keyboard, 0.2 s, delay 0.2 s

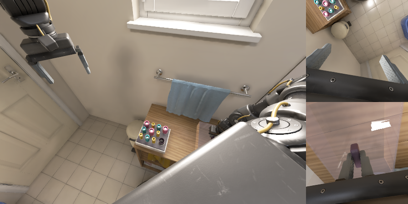R 428 769 343, 6 98 17, -95 0 31, 16. L -297 241 337, 0 100 0, -88 0 -47, 110. Base. Camera 866, 0 76 65, 100 0 0

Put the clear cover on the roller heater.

R> a9 r29 q2 x16
